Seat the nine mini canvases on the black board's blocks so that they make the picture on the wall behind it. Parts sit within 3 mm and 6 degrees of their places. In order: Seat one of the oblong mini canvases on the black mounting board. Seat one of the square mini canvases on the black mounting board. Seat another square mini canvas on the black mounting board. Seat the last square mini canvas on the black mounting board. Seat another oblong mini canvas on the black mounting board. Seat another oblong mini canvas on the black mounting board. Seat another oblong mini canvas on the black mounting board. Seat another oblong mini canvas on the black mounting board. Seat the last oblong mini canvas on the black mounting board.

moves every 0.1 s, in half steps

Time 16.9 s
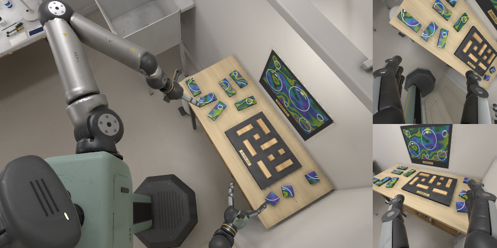C571 R544753255556534576581499441126t500425645i523574647m500574647r477574647e436741165 L479736359533594509583476449126t500576645i523426647m500426647r477426647e398625375

R499498497 L499498497
R487502495501502503500 L498502506502496501500t500496500i500504500m500504500r500504500
R469510491501502509500 L497508520502490501500t500492500i500508500m500508500r500508500
R448518486503504516500 L495516539503482503500t500490500i500510500m500510500r500510500
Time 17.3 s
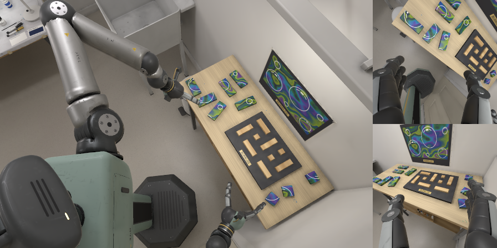C571 R541754254555535576580501441126t500425645i523574647m500574647r477574647e434740164 L479737361532594511585477452123t500572645i523431647m500431647r477431647e399625375

R432524483503508522500 L494524555506476506500t500490500i500510500m500510500r500510500
R416530479505510527500 L492530567508470507500t500491500i500510500m500510500r500510500
R407534476506510532500 L487534574508466507500t500493500i500510500m500510500r500510500
R403536475508508532500 L485534575511464506500t500494500i500511500m500511500r500511500
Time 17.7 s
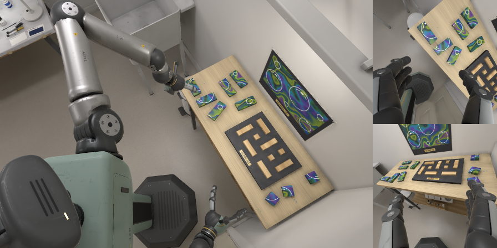C571 R524761250552543573574519436126t500425645i523574647m500574647r477574647e418738162 L478743376524595521594483470100t500561646i523443647m500443647r477443647e404629378

R401536474508510532500 L481534574513464506500t500494500i500511500m500511500r500511500
R401536474510510531500 L478534571513464506500t500493500i500511500m500511500r500511500
R401538474510510531500 L474536569513464506500t500492499i500511500m500511500r500511500
R399540474510510531500 L469536570514464507500t500491499i500510500m500510500r500510500
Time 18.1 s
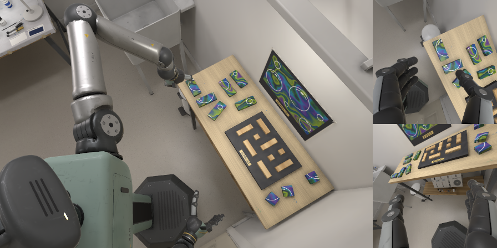C571 R502769245547550573562541433126t500425645i523574647m500574647r477574647e400731158 L473751393512593534599489496079t500554646i523457647m500457647r477457647e410635381

R402536477513510530500 L466532567516466508500t500491500i500505500m500505500r500505500
R405536476513510530500 L463532563516468508500t500490500i500504500m500504500r500504500
R407536474514508528500 L462532561517468506500t500490500
R421532479511506523500 L459530558519466507500t500499500
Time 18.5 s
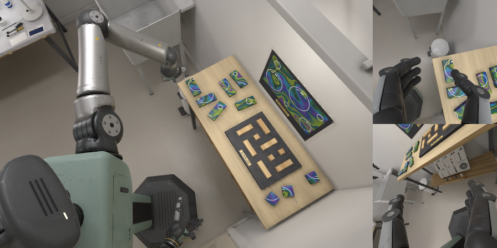C571 R479779240540552575544561434126t500425645i523574647m500574647r477574647e385722154 L465760410495588547597493523061t500542645i523463647m500463647r477463647e415643383

R444522485509506516500 L455528556519466507500t500492499i500506499m500506499r500506499
R469512491505504510500 L452528553519468507500t500498500i500501500m500501500r500501500
R489504496 L449526550521470507500t500497500i500501500m500501500r500501500
L448524547523470508500t500498500i500498500m500498500r500498500
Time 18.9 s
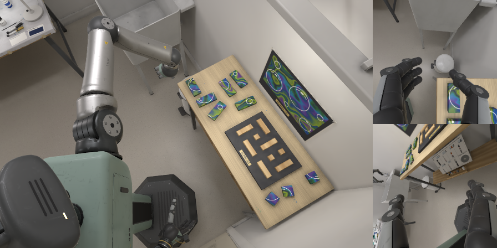C571 R473781238538553576539566435126t500425645i523574647m500574647r477574647e381718153 L455766420480581555590493543056t500539645i523466647m500466647r477466647e420652384

L444522544525470508500i500498500m500498500r500498500
L441518541525472508500t500499500
L440516539525474507500
L437514535527474507500
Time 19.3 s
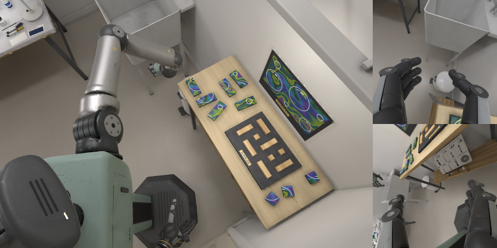C571 R473781238538553576539565435126t500425645i523574647m500574647r477574647e381718153 L440771432461568563578488561057t500538645i523464647m500464647r477464647e424662384

L441510530526478509500
L452506522523482508500
L464504513517486506500
L479500505509494503500
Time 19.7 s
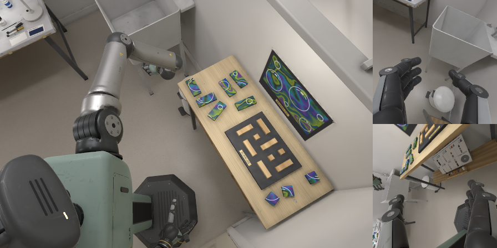C571 R473781238538553576539565435126t500425645i523574647m500574647r477574647e381718153 L432772436451557566571483568057t500538645i523464647m500464647r477464647e427670383

L491498501504498501500
hold
L499498497
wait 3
L499496496
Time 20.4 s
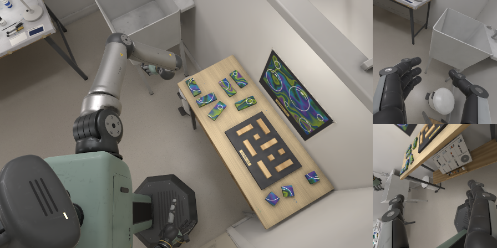C571 R473781238538553576539565435126t500425645i523574647m500574647r477574647e381718153 L430772437450555566570482569057t500538645i523464647m500464647r477464647e427671383

hold
hold
hold
B504502502
B514507509
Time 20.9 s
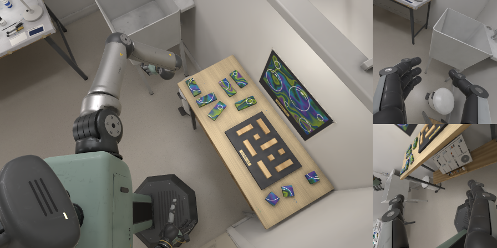C571 R474781239538552576539565435126t500425645i523574647m500574647r477574647e382718154 L430772437449555566570482569057t500538645i523464647m500464647r477464647e427671383

R501500498 B527514517
B538520524
B547525529
B551527532
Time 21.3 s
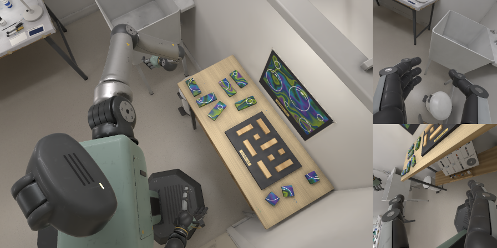C571 R488781252533552579543565438126t500425645i523574647m500574647r477574647e402718161 L431772447445555563565482573057t500538645i523464647m500464647r477464647e432671393

B551527532
B548525530
B541522526
B529516519
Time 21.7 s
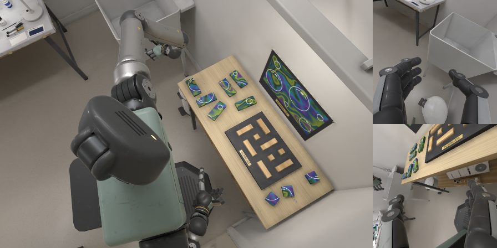C571 R508781274525553581549565442126t500425645i523574647m500574647r477574647e428717173 L432772463439555557558482579057t500538645i523464647m500464647r477464647e437671408

B516508511
hold
hold
hold
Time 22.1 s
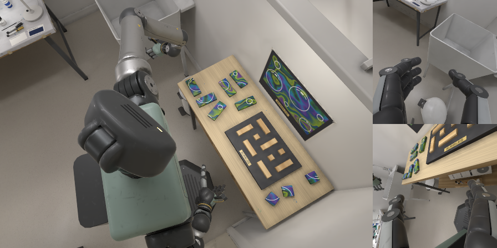C571 R509781276524553582550565443126t500425645i523574647m500574647r477574647e433717175 L431772463439555556557482580057t500538645i523464647m500464647r477464647e437670410

hold
hold
hold
hold
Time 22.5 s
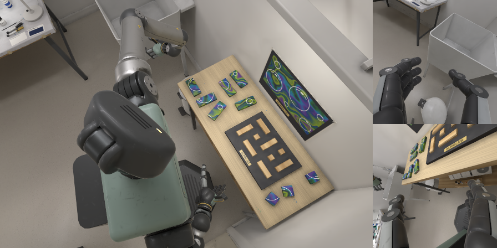C571 R509781276524553581550565443126t500425645i523574647m500574647r477574647e433718176 L432772464439555556557482580057t500538645i523464647m500464647r477464647e437671410

hold
hold
hold
L501498498
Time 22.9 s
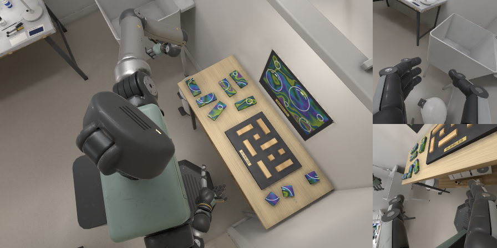C571 R509781276524553582550565443126t500425645i523574647m500574647r477574647e433718176 L431772463439555556557482580057t500538645i523464647m500464647r477464647e437671410

L506500502504498495500
L519504507510496489500
L531504513519496481500
L545504518527494471500
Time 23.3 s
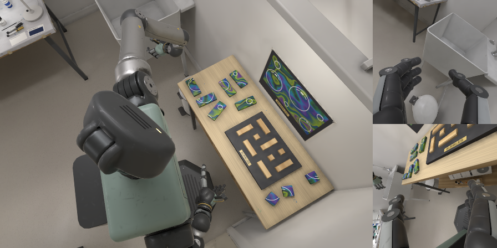C571 R509781276524553582550565443126t500425645i523574647m500574647r477574647e433718176 L435773465442556559553472580057t500538645i523464647m500464647r477464647e438671410

L555504523535490461500
L567502525542486453500
L579498529547482444500
L588492533550480435500
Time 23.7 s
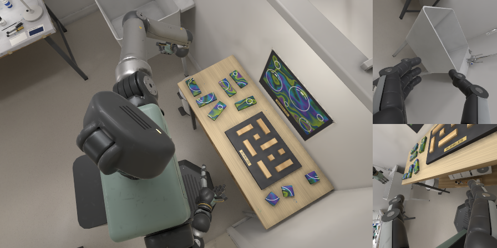C571 R509781276524553582550565443126t500425645i523574647m500574647r477574647e433718176 L450774472454555570528434570057t500538645i523464647m500464647r477464647e439673410

L594484535553478427500
L595474533555476420500
L593464530557472414500
L590456527557472410500
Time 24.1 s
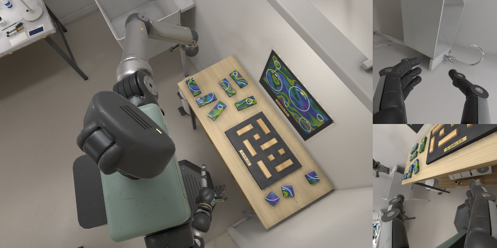C571 R509781276524553582550565443126t500425645i523574647m500574647r477574647e433717176 L471769480469546583469412537057t500538645i523464647m500464647r477464647e441676410

L586448526557470403500
L576442520555470403500e515506501
L565438514552470404500
L556434511550470403500
